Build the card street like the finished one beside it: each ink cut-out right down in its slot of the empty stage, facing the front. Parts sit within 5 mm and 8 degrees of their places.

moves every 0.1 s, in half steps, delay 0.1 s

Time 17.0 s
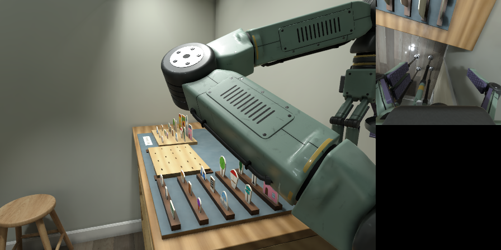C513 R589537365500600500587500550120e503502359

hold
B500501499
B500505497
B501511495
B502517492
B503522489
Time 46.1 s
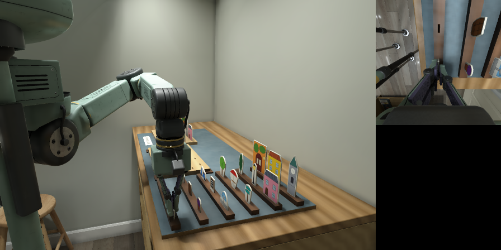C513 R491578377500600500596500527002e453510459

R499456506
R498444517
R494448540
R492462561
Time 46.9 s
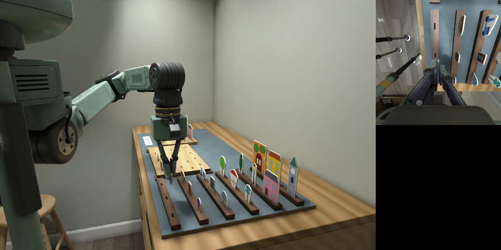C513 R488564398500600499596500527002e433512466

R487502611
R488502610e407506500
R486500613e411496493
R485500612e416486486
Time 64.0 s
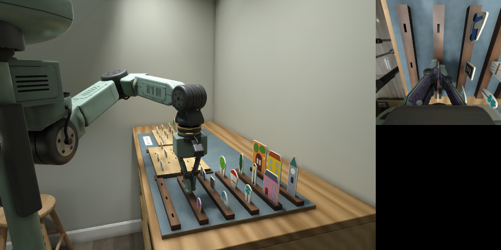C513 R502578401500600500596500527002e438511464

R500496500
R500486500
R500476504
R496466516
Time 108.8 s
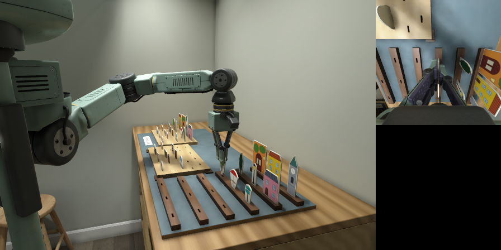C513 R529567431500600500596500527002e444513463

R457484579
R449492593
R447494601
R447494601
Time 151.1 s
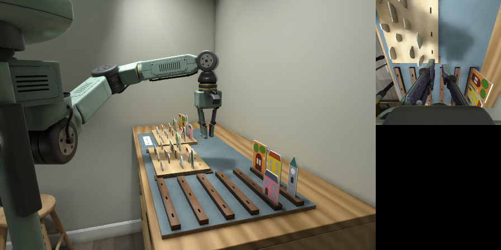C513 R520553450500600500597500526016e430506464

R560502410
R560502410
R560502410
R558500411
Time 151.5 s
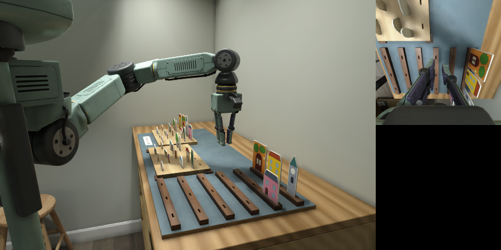C513 R533554431500600500597500526016e446505460

R558500411
R558502411
R559504409
R557504412
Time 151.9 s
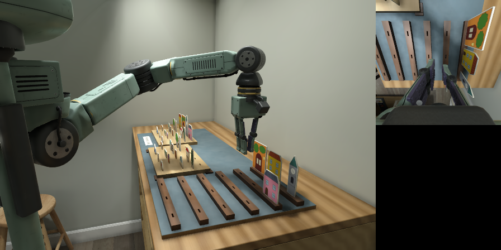C513 R545554411500600500597500526016e462504451

R550506425
R540510440
R526516460
R517522477
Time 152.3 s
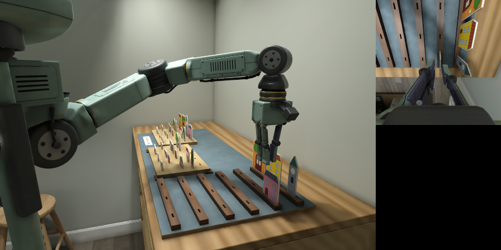C513 R555556396500600500597500526016e476504441

R507520490
R502514496
R501510498
R500506500
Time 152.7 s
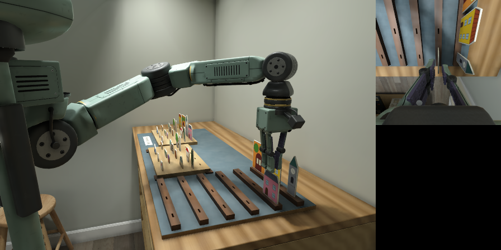C513 R556560394500600500597500526016e478506439

hold
hold
hold
R500510500
R500522500
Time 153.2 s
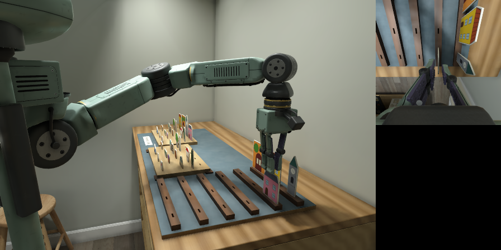C513 R556560394500600500597500526016e478507440

R499534502
R499540502
R500536500
R500524500
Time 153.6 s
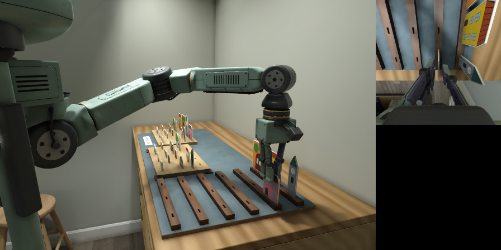C513 R556568395500600500597500526016e479509441

R500512500
hold
hold
R500500500500500500484
hold
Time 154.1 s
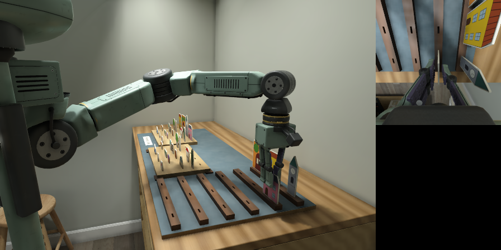C513 R556570394500600500597500526016e479511441

hold
hold
hold
hold
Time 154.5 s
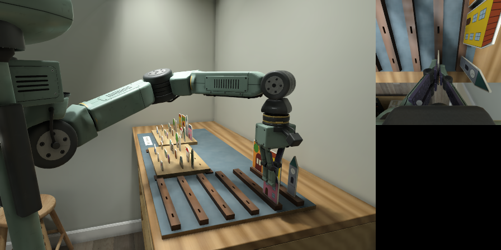C513 R556570394500600500597500526003e479511441

hold
hold
R500494500
R502480501
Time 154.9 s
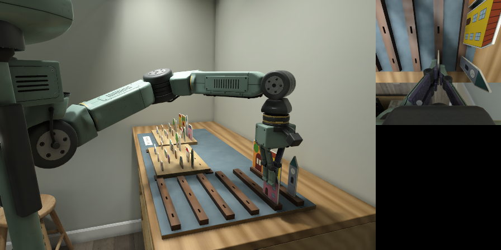C513 R556570394500600500597500526002e479511441

R496468507
R485464519
R468468542
R450476566
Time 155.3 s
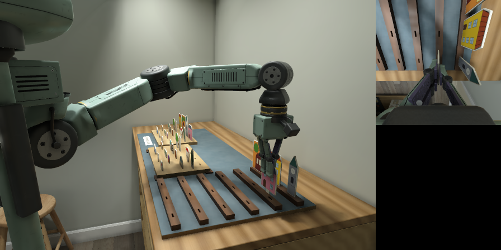C513 R554563397500600500597500526002e477508442

R439486583
R434492587
R430494592
R431496590
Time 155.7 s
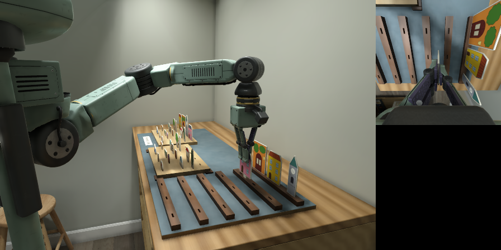C513 R541560414501600500597499526002e462506453

R433496591
R433494589
R433494589
R432494593
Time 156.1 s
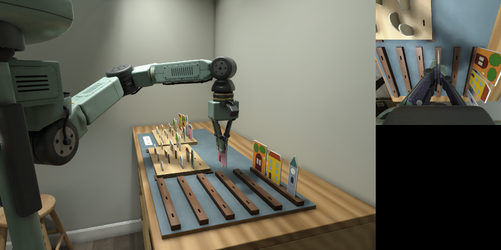C513 R527559434501600500597499526002e444507461

R437500586
R444506574
R458514557
R476522532
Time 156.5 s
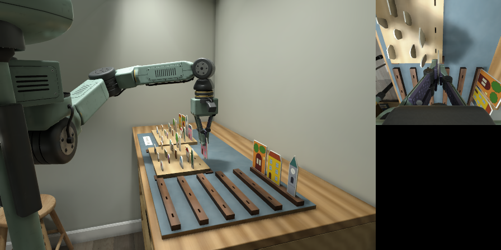C513 R514560451501600500597500526002e427509466

R490526515
R497522505
R500514500
R500510500
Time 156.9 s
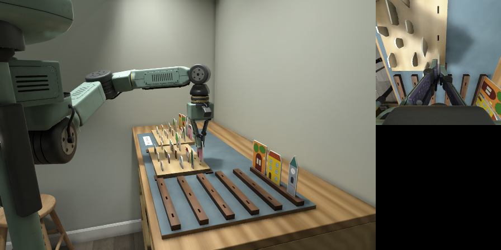C513 R512564454500600500597500526002e423511467

R500506500
R500504500500498500500
hold
hold
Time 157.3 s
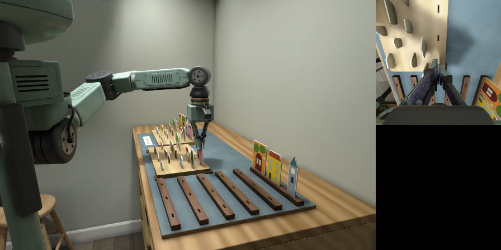C513 R512566454500600500596500527002e423512467

hold
R500502500
R501506498
R501510498
R500512500
R500514500
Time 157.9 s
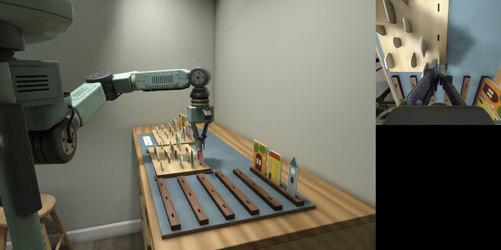C513 R512567453500600500596500527002e423513467

R500516500
R500516500
R500514500
R500510500
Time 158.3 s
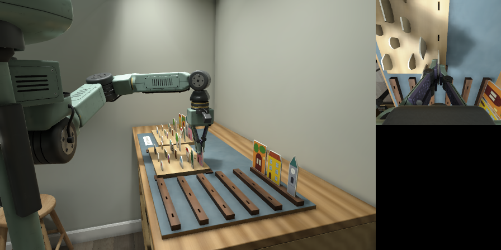C513 R512569453500600500596500527002e423514467

hold
hold
R500506500500500500510
R500502500
hold
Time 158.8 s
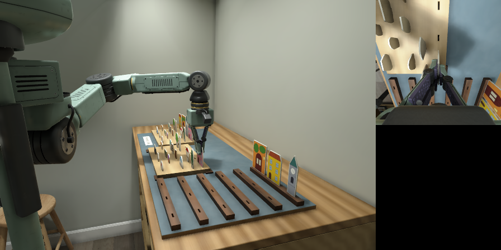C513 R512569453500600500596500527003e422514467

hold
hold
R500498500
R500486500
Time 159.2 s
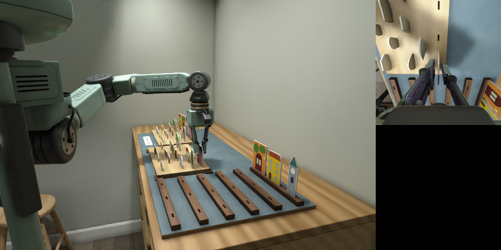C513 R512570453500600500596500527016e422514467

R502468501
R505446498
R512432495
R530434491
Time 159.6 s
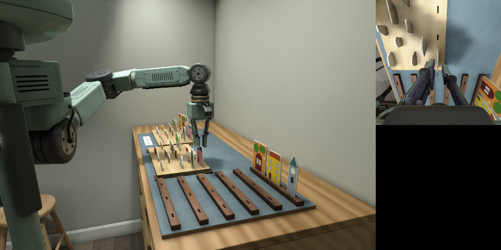C513 R512561453500600500596500527016e423511467

R552448485
R576466477
R592480473
R600490470
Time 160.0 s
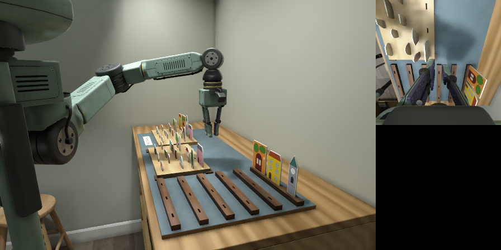C513 R525551450500600500596500527016e434506463

R604492468
R606492469
R603492469
R591498474
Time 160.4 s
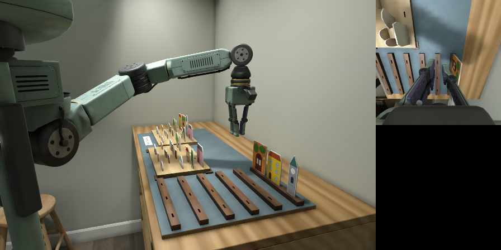C513 R547549443499600500596501527016e456505455

R575504479
R551512486
R532520492
R515520497
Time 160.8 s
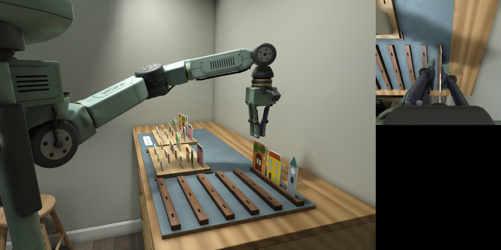C513 R560550439500600500596500527016e472507446

R505516498
R500510500
R499508502500502500500
hold
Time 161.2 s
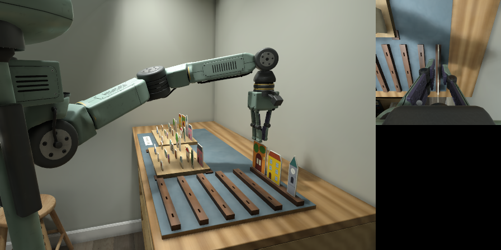C513 R562553439500600500596500527016e473509446

R500502500500500500500
hold
hold
R500508500
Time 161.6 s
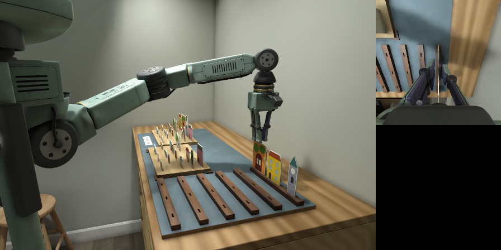C513 R562554439500600500597500526016e473509446

R500520500
R499534502
R499542502
R499536502
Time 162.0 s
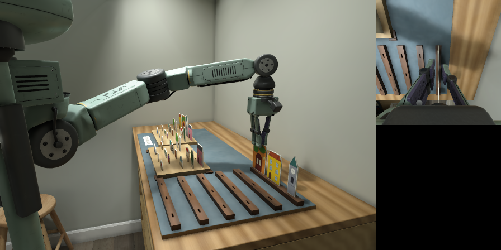C513 R562559439500600500597500526016e473511447

R500524500
hold
R500504500
hold
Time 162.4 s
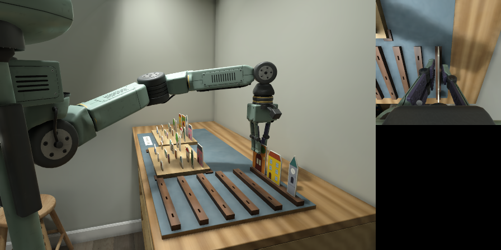C513 R562563439500600500597500526016e473513448

R500500500500500500484
hold
hold
hold
hold
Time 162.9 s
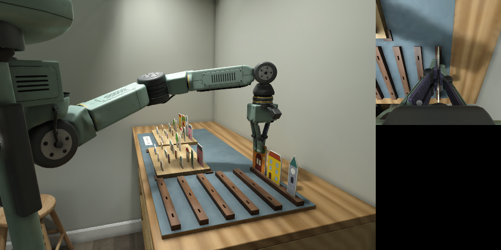C513 R562563439500600500597500526003e472513448

hold
hold
hold
R500492500
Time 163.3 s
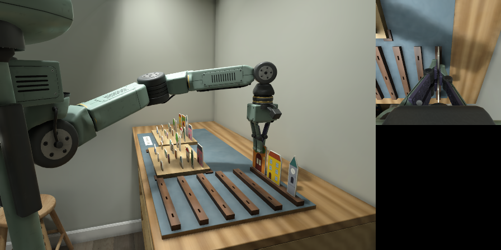C513 R562563439500600500597500526002e472513448

R500480500
R494468506
R481464515
R460468533
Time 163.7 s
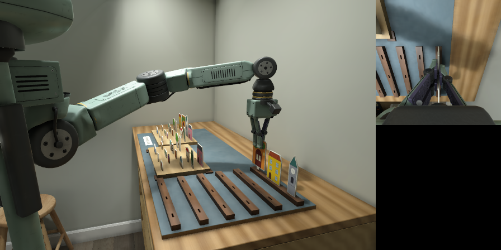C513 R562560439500600500597500526002e472512448

R436478552
R418486567
R413492569
R410494569
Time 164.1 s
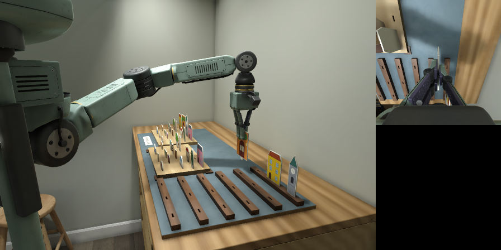C513 R549554449501600500597499526002e460509455

R412494570
R410494574
R412494570
R410496569
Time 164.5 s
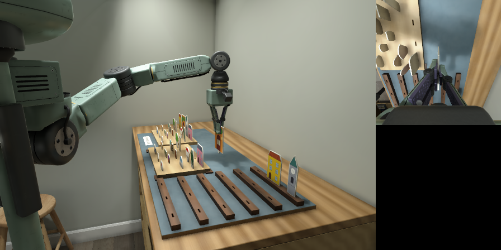C513 R528553466501600500597499526002e441508463

R409494571
R416498566
R425504559
R444514545
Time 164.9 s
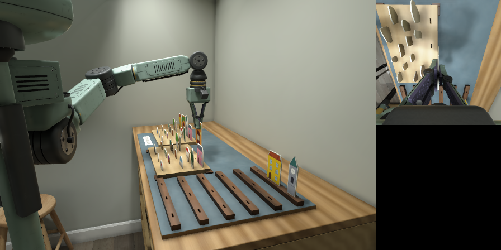C513 R509552480501600500597499526002e423509466

R468524526
R487526511
R496522503
R499514502
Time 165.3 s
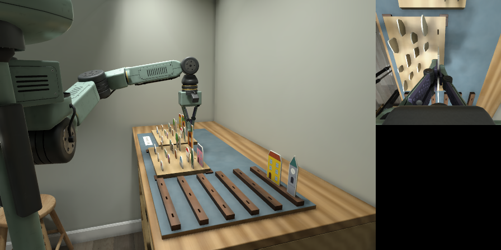C513 R503557485500600500597500526002e416511467

R500510500
R500506500
R500504500
R500502500
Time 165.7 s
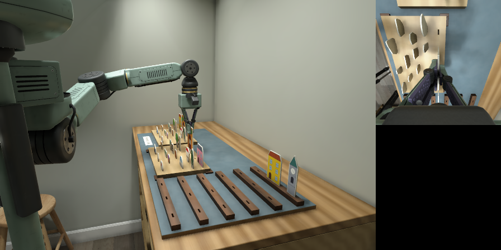C513 R503559485500600500597500526002e416512467

hold
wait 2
R502502501
R502506501
R500510500
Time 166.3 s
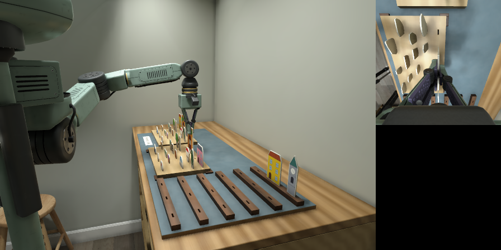C513 R503559485500600500597500526002e416512467

R501512498
R500514500
R500516500
R500516500
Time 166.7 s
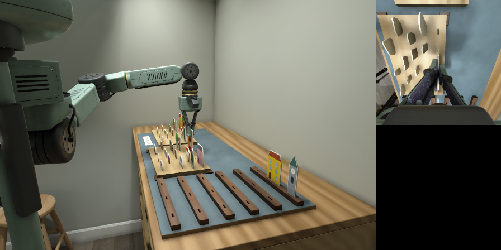C513 R503562485500600500597500526002e416513467

R500514500
R500510500
hold
hold
R500506500500500500510
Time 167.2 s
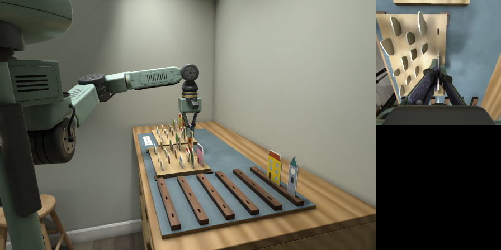C513 R503563485500600500596500526002e415514468

R500502500
hold
hold
R500498500
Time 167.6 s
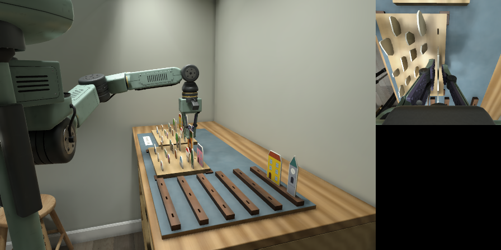C513 R503563485500600500597500526016e415514468

R500496500
R500484500
R500468500
R505444496
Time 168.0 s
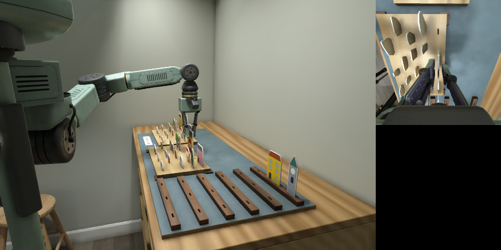C513 R503562485500600500596500526016e415514468

R511430488
R526438473
R542456457
R559480441
